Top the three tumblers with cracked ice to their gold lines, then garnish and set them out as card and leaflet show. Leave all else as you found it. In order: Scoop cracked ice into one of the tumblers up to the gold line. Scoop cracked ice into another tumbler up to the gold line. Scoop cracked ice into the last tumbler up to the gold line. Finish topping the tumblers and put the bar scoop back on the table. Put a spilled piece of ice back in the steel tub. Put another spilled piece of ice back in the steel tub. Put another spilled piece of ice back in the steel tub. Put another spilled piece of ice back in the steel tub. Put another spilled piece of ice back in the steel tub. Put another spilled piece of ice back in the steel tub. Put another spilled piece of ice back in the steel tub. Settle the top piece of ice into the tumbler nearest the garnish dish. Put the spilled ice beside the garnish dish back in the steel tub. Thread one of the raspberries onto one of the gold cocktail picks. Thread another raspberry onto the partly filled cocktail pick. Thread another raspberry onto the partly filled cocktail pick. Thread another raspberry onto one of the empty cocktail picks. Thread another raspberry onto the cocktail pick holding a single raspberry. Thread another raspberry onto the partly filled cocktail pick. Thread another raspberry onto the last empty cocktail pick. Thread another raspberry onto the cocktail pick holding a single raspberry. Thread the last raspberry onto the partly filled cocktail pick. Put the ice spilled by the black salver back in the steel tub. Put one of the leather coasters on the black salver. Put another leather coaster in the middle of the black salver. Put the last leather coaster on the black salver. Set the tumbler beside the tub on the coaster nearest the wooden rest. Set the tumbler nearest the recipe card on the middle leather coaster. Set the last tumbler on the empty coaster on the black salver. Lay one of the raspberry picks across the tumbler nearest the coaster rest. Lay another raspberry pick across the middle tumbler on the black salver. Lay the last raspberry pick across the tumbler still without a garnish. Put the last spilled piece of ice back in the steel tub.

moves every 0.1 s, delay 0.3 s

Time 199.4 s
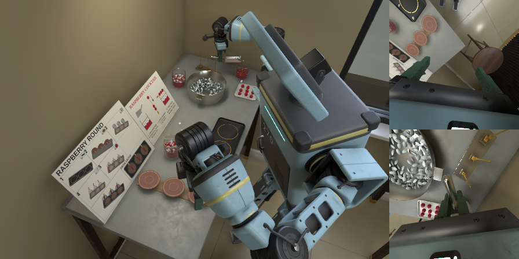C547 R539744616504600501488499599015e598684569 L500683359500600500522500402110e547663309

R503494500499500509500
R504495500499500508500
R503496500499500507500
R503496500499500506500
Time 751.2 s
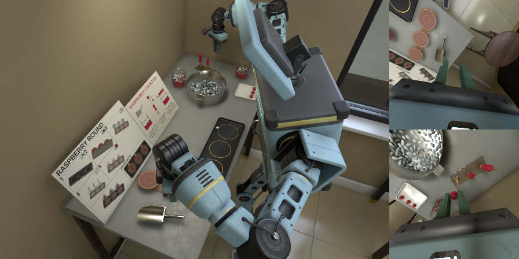C547 R531734623500600501439499579018e599659588 L485700364500600500500500400028e539665313

R493502508
hold
hold
R500500501501500500500
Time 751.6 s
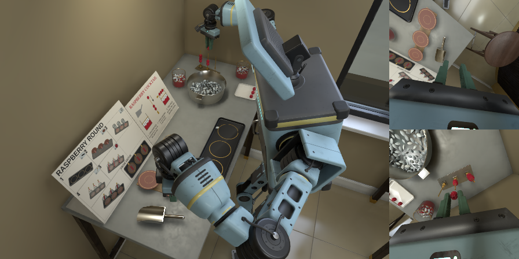C547 R522735633500600499431501572018e587672591 L485700364500600500500500400028e539665313

hold
R500501500
R500503500
R500506500
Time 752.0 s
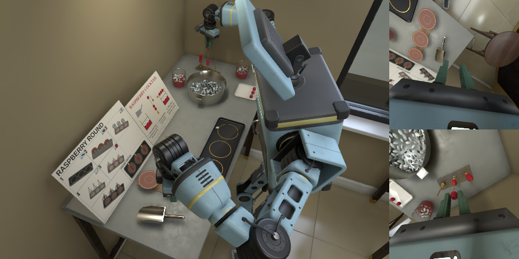C547 R522735633500600500431500572018e586673592 L485700364500600500500500400028e539665313

R500509500
R501511500
R500510500
R500508500
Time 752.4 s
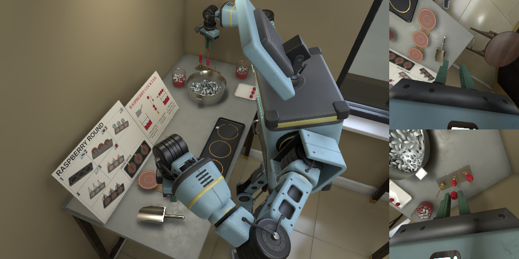C547 R522737633500600500431500572018e586673592 L485700364500600500500500400028e539665313

R500508500
R500508500
R500513500
R500517500
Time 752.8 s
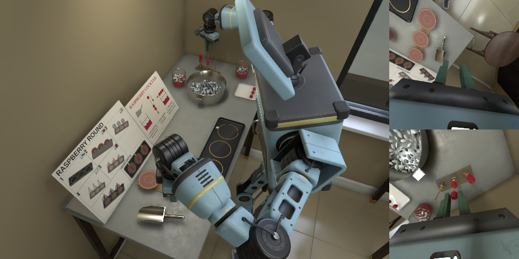C547 R522741633500600500431500572018e586674592 L485700364500600500500500400028e539665313

R499520500
R500519500
R500514500
R500508500
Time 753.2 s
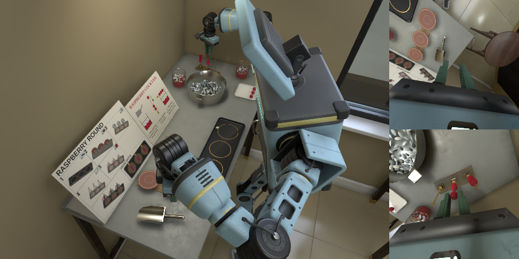C547 R522747633500600500431500572018e585675592 L485700364500600500500500400028e539665313

hold
hold
R500500500
hold
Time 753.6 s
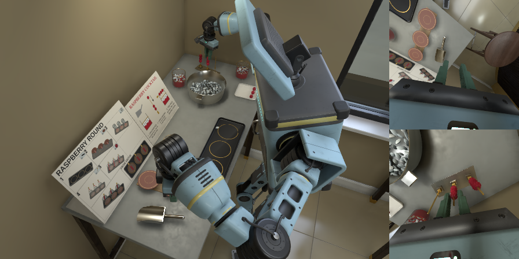C547 R522753633500600500431500572018e584677592 L485700364500600500500500400028e539665313

R500500500500500500511
hold
hold
hold
hold
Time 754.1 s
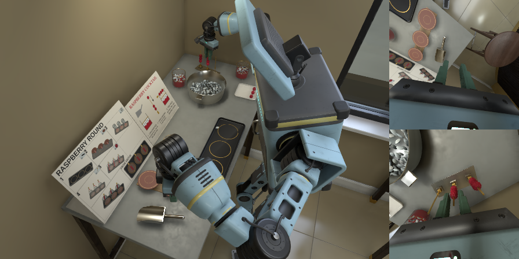C547 R522753633500600500431500572020e584677592 L485700364500600500500500400028e539665313

hold
R500494500
R500486500
R501475497
R503468493
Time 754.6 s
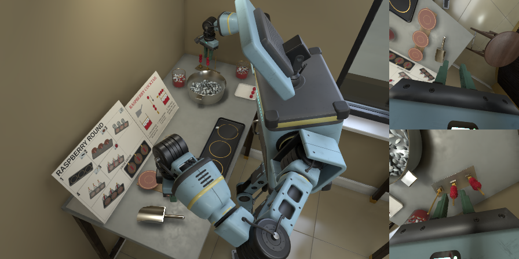C547 R522753633500600500431500572029e584677592 L485700364500600500500500400028e539665313

R507468484e518480497
R511474475
R513482469
R513488467
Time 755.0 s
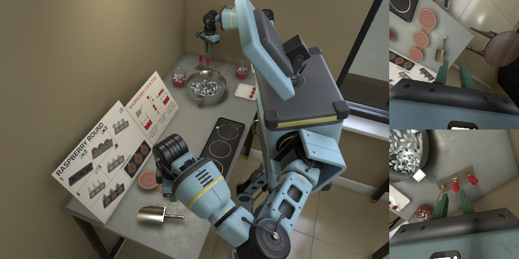C547 R523741631500600500431499572029e587673592 L485700364500600500500500400028e539665313

R509493474
R505496483
R502499492
hold
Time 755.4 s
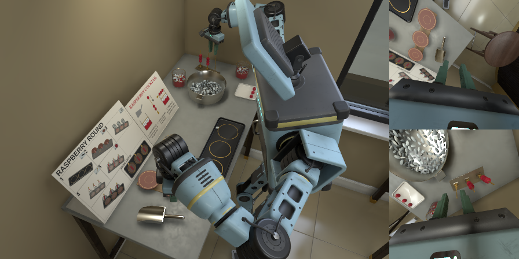C547 R528734618500600501431499572029e596662589 L485700364500600500500500400028e539665313

hold
hold
B499500499
B490502491
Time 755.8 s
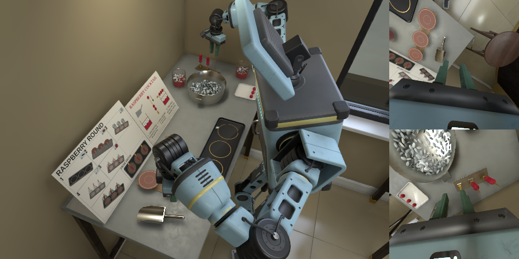C547 R529733615499600500431499572029e599659588 L485700364500600500500500400028e539665313

B476505477
B464508464
B459510460
B464508466
B478505479
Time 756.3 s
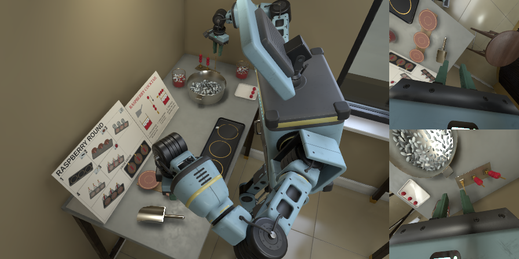C547 R537734616500600500433500574029e608659586 L485700367501600500496500400028e540665314

hold
hold
hold
hold
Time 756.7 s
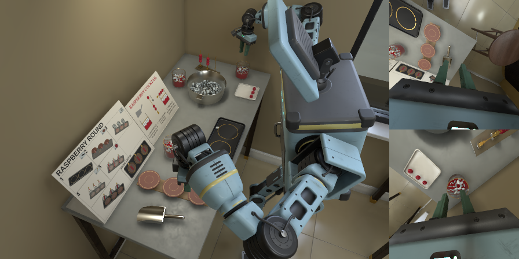C547 R571733616499600500440499580029e637659580 L496699372500600500487500401028e542665316

hold
hold
hold
hold
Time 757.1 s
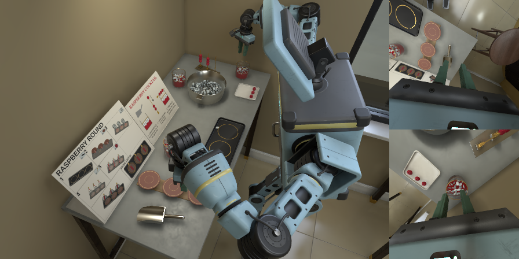C547 R570733616500600500441500580029e636659580 L494700373500600500486500401028e541665316

hold
hold
R503504495
R506509490
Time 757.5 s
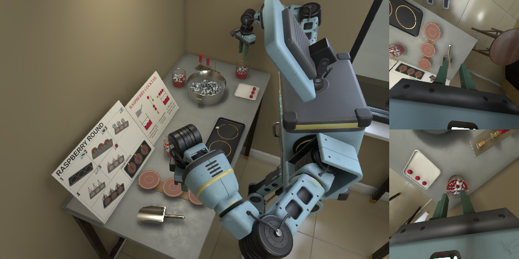C547 R570733616500600500441500581029e636659580 L494700373500600500486500401028e541665316

R510516483
R514522476
R517525472
R518527471
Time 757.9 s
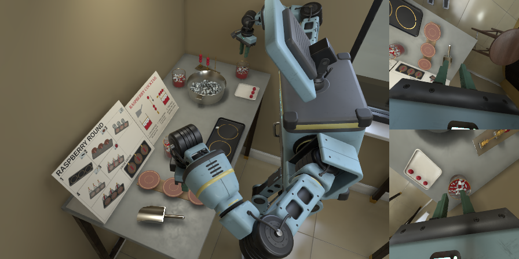C547 R572735614500600500441500581029e638658579 L494700373500600500486500401028e542665316

R518528470
R517527470500500499500
R517526471
R516524474
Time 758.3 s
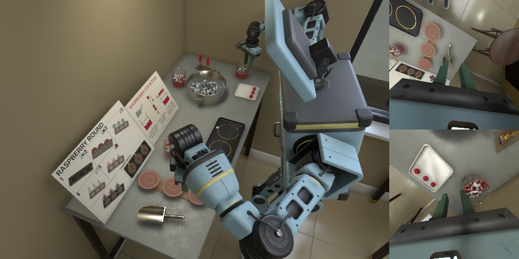C547 R579746602499600500440499580029e642654576 L494700373500600500486500401028e542665316

R512517481e502501500
R507511488
R503506494
hold
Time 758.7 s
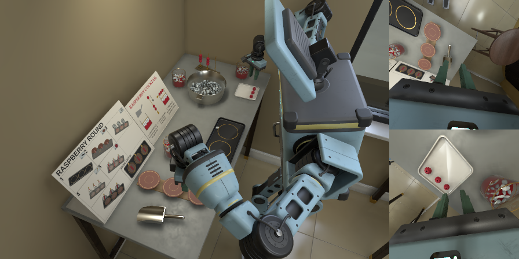C547 R587758589500600500440500580029e642652575 L494700373500600500486500401028e542665316

hold
hold
hold
hold
